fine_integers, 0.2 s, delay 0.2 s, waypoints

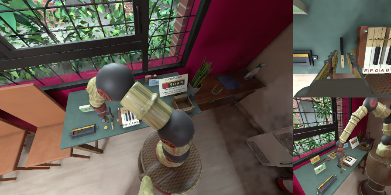R 473 269 62, 0 -1 -100, -21 -98 1, 32. Base. Camera 39 163 905, 47 -27 -84, -48 -88 1
47329,26945,6224,31163,-3281,25,3177,0,0,0

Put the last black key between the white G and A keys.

47441,27022,5844,31280,-3223,105,3176,-20,-49,1
